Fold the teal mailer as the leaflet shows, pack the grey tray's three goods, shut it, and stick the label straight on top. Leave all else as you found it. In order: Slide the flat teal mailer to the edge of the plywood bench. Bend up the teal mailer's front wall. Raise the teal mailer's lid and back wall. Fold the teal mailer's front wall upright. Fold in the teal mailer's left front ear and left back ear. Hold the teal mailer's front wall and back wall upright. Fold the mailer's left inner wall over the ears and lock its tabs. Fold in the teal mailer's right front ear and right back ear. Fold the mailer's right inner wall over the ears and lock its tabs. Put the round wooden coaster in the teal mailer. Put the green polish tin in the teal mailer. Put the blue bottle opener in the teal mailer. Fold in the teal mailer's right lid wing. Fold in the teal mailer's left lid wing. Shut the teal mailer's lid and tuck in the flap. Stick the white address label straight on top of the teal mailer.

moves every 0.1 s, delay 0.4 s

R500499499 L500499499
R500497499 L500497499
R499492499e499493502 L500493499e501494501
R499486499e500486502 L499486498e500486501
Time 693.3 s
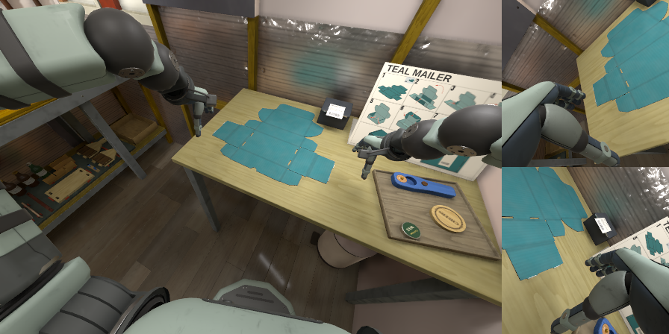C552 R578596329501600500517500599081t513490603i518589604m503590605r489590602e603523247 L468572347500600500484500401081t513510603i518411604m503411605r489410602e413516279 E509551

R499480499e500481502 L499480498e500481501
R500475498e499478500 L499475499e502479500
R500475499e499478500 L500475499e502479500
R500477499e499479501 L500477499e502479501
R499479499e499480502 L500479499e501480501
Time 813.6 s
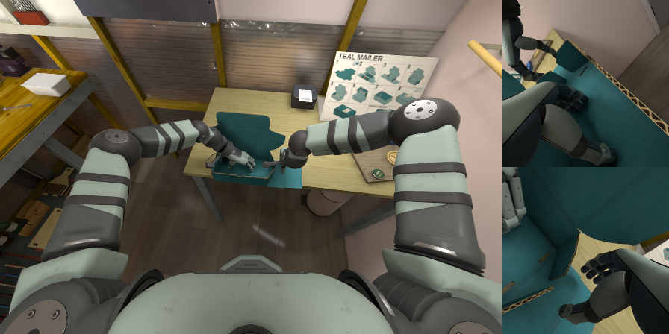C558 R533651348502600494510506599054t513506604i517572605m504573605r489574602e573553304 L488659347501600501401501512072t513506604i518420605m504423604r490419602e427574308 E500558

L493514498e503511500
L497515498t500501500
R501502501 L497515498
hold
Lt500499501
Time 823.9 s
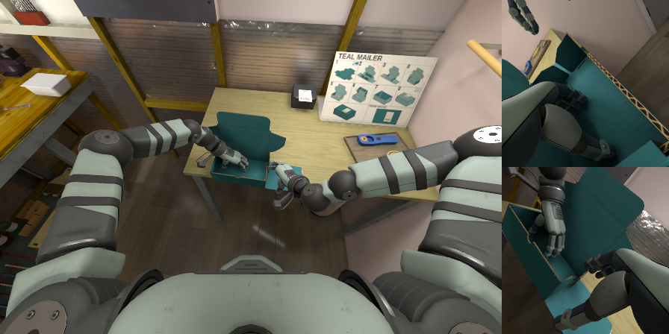C558 R520636321474595520480475595080t512493604i518586605m503586605r489586602e598557292 L481659348501600501401500513070t514502605i517419605m503420605r490419602e422574307 E500558

R508510497507502500500t500489495i500511494m500511494r500510494
R509510498507502499500t499491496i500509495m500508495r500508495 Lt492500500
R511512498508503499500e501557485
R513515497509503499500
R514516496509503499500t501499499 Lt497499500m499495502
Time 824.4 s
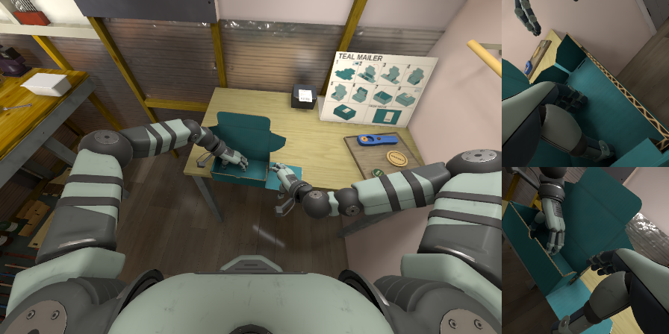C558 R521639320474593526481469593081t512486601i518593602m503594603r489595600e603568288 L481659348501600501401501513070t512502604i517419605m503419605r490419602e422574307 E500558

R514517495510504499500t500500499e497540479 Lt499499500
R518522492514505499500t501500499e501544464 Lt501498500
R522528489517505499500e505542452 Lt502498500
R524530487517505498500e504536448 Lt502498500
R523531486516505498500e500531450 Lt503498500
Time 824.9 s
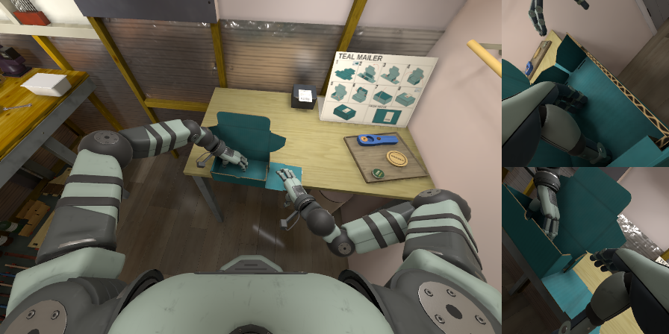C558 R528646317477589540484456588081t512479598i518600598m503600599r489601595e604595280 L481659348502600502401501513071t507503604i517419605m504419605r490419602e422574307 E500558

R522531487517505499500e495527452 Lt504498501
R520532488516506499500e487527454 Lt505498501m498496501
R515534492512508499500e478529459 Lt506498501
R509534498508510499500e470529466 Lm497496501
R503530508504511499500e468526476 Lt507497501
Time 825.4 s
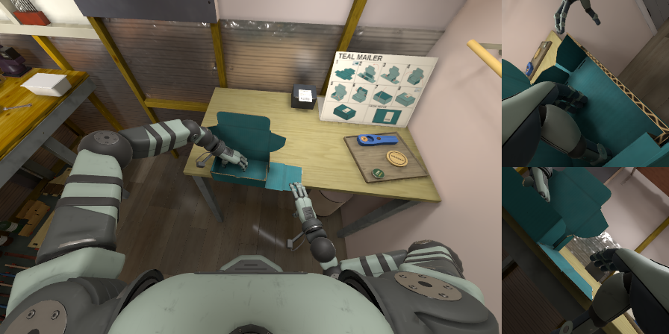C558 R540661311485573567490432572081t513479597i518600598m503600599r489601595e605615256 L481659349502600502401502513071t508503604i517419605m504419606r490419602e422574307 E500558

R500523516500509500500e473519487 Lt508497501
R501512522499505500500e485509496 Lt509497501
R503503521e495502501 Lm497496501
R502500512e500500502 Lt510497501m496496501
Re501500501
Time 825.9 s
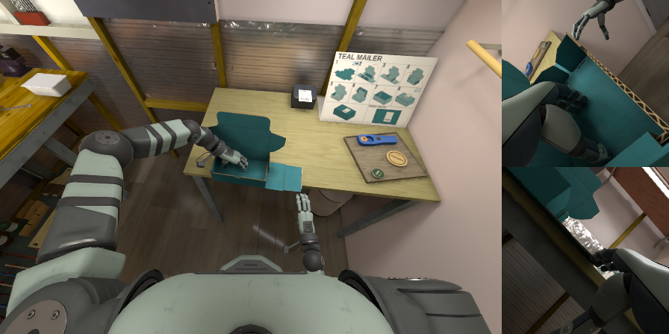C558 R546677310498560580499420560081t513479597i518600598m503600599r489601595e592630237 L481659349502600502401501514071t509503604i517419605m504419605r490419602e423574307 E500558

Lt510496501m497498501
R499500501 Lm498500501
R500495501500499500500t500502502i500495503m500498502r500498502 Lt510495501
R501484501499496500500t500505504i500492505m500494504r500494504e516490494 Lt511494502m498502502
R501473501498492500500t500509505i500489506m500491505r500491505e528482495
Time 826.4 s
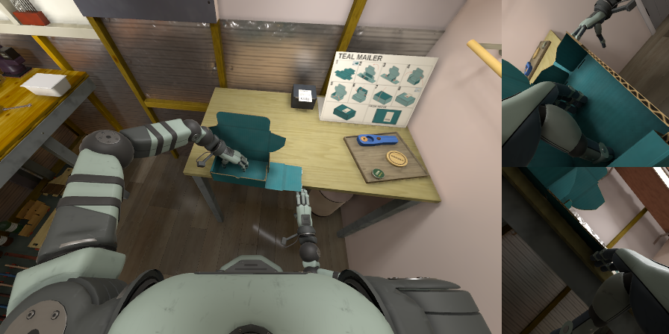C558 R547679316500561579501421561081t513479597i518600598m503600599r489601595e588633235 L481659349501600502401501514073t510503604i517419605m503416605r490419602e423574307 E500558

R501467501498489500500t500510505i500489505m500490505r500490505 Lm499503502
R500465502497486499500i500489503m501490503r500489503 Lt511494501m499504502
R498468504495485498500t500506502i500489501m500490501r500489501 Lt510493501
R496472505494484498500t500507502i500490500m500490500r500490500 Lm499504502
R495474506493484498500t500509501i500491500m500490500r500490500
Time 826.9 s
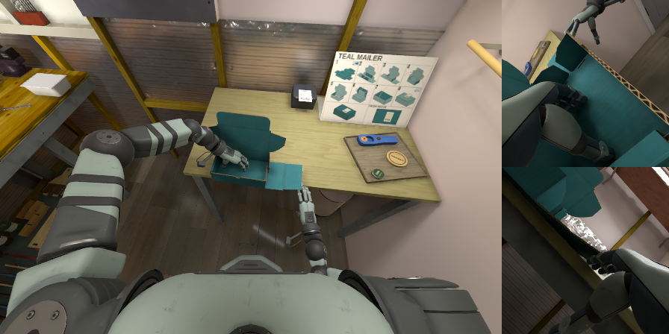C558 R548671317494562578496422562081t513485601i518591603m503593603r489594600e594628234 L481659349501600502401501514073t512503605i517419605m502416605r490419602e423574307 E500558

R494475507493484497500i500497500m500490500r500494500 L495516496t504493500m500505501
R492477508493484497500t500508500i500497500m500495500r500494500
R491478510493484496500t500508500m500496500r500495500 Lt503493500m500506501
R489478511492484495500t500502500m500499500 Lt502492501
R487479512492485494500t500512500i500493499m500495499 Lt501492501m500507502
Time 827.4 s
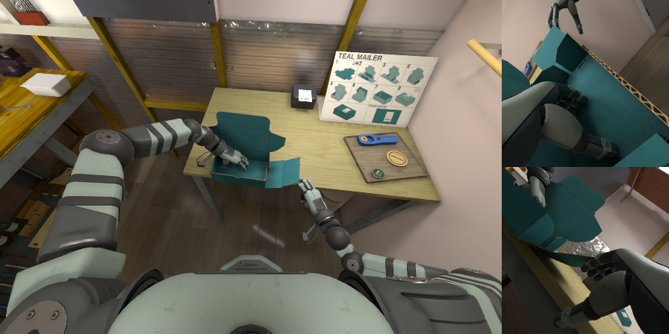C558 R545653319474572565472430566062t513499605i517572606m503574605r489576602e615604242 L481659349501600502401501514072t517503605i517419605m502417605r490419602e423574307 E500558

R485481513492485494500t501524497i500486498m500492498 Lt500492501
R484483514492485493500t502531494i500483497m500490498 Lt500491501m501508502
R484485515492485493500t500493500i500508501m500503501 Lt499491501
R484487516493485492500i500517502 Lm501509502
R484489517493486491500i500519501m500507501 Lt498491501
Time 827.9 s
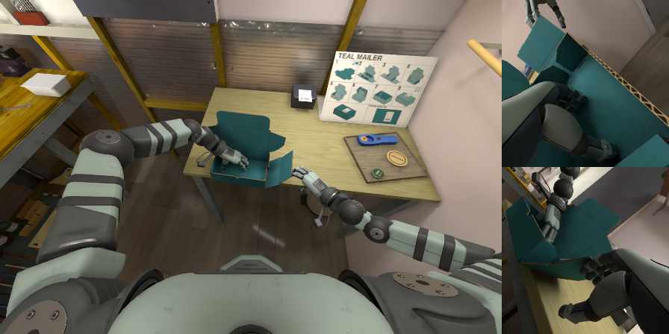C558 R540643324465581547450442564045t513510605i517566605m503569605r489571602e620591247 L481659349501600502401501513073t516503604i517419605m503417605r490419602e422574307 E500558

R483491518493486491500i500512499 Lt497490501m501510502
R482493519494486491500e481505538
R482496518496485493500i501504499e479505536 Lt496490501m501511501
R485502515498484497500i501501500e481504529
R487506513500483501500i500499500 Lt495489501m502512501
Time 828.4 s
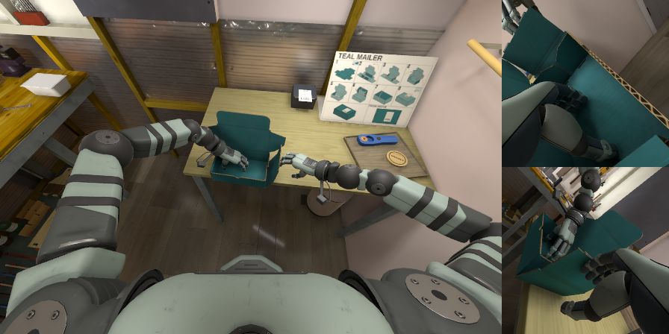C558 R532635332467591526427458554050t513509605i517573606m503570605r489571602e618588259 L481659349501600502401501513073t516503604i517419605m503417605r490419602e422574307 E500558

R487509512501483503500i500497500
R487511511501485503500i500497500 Lt494488501m502513501
R489514508501491501500i500498500
R490517504500496499500i500499500 Lt494489501m502513502
R492518502499499496500i500499501
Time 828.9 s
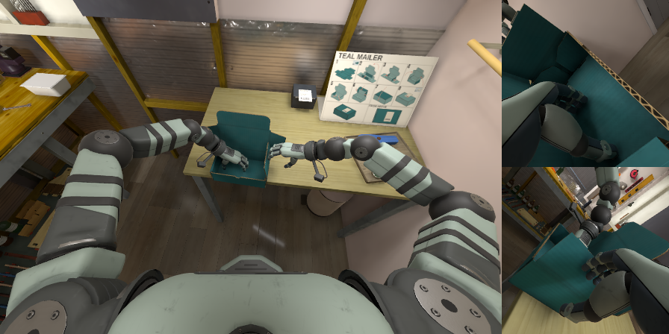C558 R524636340466593511411464528053t513507605i518575605m503571605r489571602e606590279 L481659348501600502401501512072t515503604i517419605m503417605r490419602e422574307 E500558

R494519502499500493500
R495520501498501490500
R494519501497501487500i499497500
R493516502496501484500e482497516 Lt500495500m502512500
R493513502497501485500m500498501 Lt501496500
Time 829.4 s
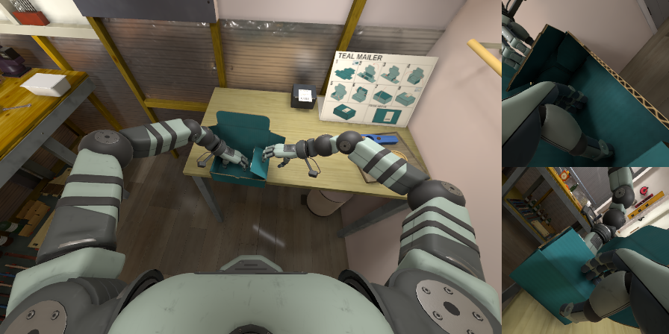C558 R520643343467594508408466519052t513507605i518573605m503572605r489571602e600592285 L481659349501600502401501512068t511499605i517419605m503419606r490419602e422573307 E500558

R496509500498501491500i500498500 Lt502497500
R500505500499501496500 Lt503499501
Rm500497500 Lt504500501
Lt504501501m500507501
Ri501498500 Lt505501501m499505501
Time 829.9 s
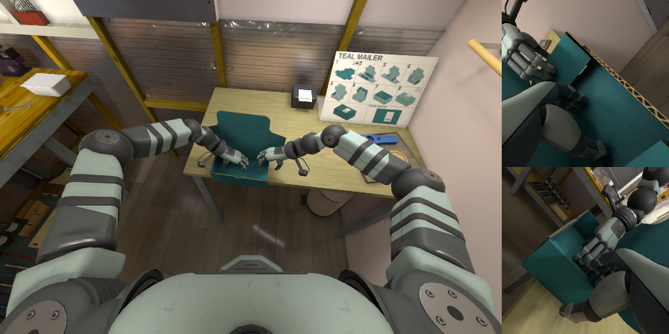C558 R518650343487599504403487521052t513507605i517572605m503572605r489571602e593590292 L482659348501600502401500513063t509497604i517419605m505422605r490419602e423573307 E500558

Ri501497500 Lt506501501m499503501
R500503499499500497500t500502500i500499500m500499500r500497500 Lt507502500m499502501
R497505498498500494500t500506500i500501500r500494500 Lt508502500m499501501
R494506498498501493500t500509500m501500500 Lt509503500m499500501
R493505499499501495500t500501500i500498500m500499500r500499500 Lt509504500m498499501
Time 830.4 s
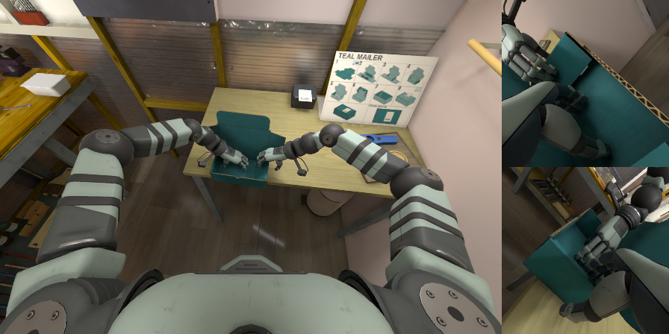C558 R518650343488599504403488521051t513507605i518571605m503571605r489571602e592590292 L482659348500600502401500513063t509498605i517419605m504425605r490419602e423573307 E500558

R495504500t500503500i500495500m500497500r500499500 Lt510504500m498498501
R497507501499501498500 Lt511505500m498497501
R499511501499500497500t500505499i500494500m500496500 Lm498496501
R500513501499500497500t500505499i500494500m500495500 Lt512506499m498495501
R500511502t500505499 Lt513507499m498494501
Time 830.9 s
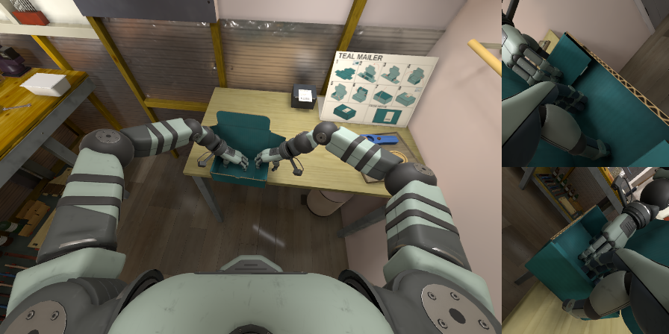C558 R516651343495600502402495521045t513513605i518571605m503571605r489568602e589589294 L482659348500600502401500514063t509498605i517419605m504425605r490419602e423573307 E500558

R499506501500500498500t500504499i500495499m500496499r500499500 Lt512508499m498494501
Rt500504499i500495499m500496499 Lt510505499m498495501
Rt500504500i500495500m500496500 Lt507503500m498496502
R500501500t500504500i500495500m500496500r500499500 Lt505502500
Rt500505499i500494499 Lt503500500m499497502
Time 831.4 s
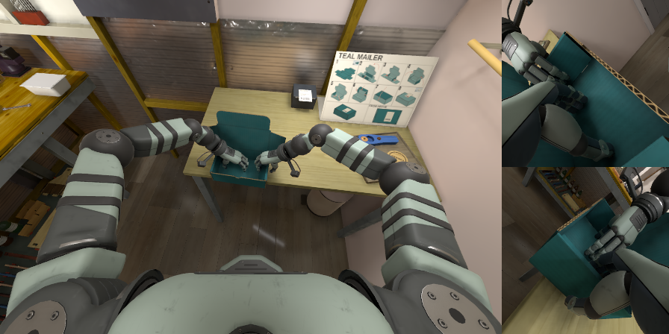C559 R516656343498600501402498521034t513519604i518565605m503566605r489567602e587590295 L481659348500600502401500514069t514501604i517419605m503421604r490419602e423573307 E500558

Rt499495501i500499500m500498500r500495500 Lt501499500
Rt499493501m500498500 Lt499498500m500497502
Lt498498501
R500500500500500501500t500500501i500501500m500499500 Lt497497501
R502500500501500504500t500504500m500500499r500496500 Lt496497501m500498502
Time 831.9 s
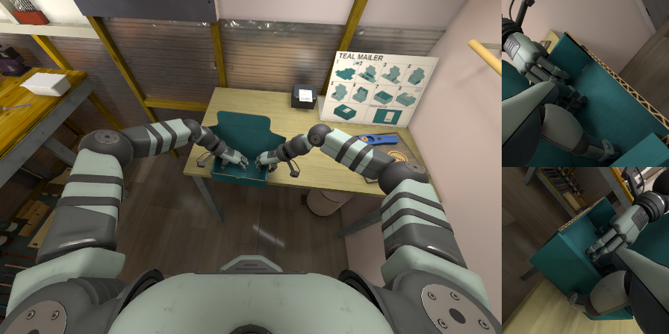C558 R516656343500600501402499521024t513524603i518561605m503562605r489566602e587590296 L481659348501600502401501514074t518505604i517419605m502419605r490419602e423573306 E500558

R504500500501500507500m500500499r500495500 Lt495496501
R505500500t500505500m500499500r501500500 Lt495496501
R506500500m500501500 Lt494495500m501499502
R505501500t500503500r500499499 Lt493495500
Rt500503500i500499500m500499500r500499499 Lt492495500
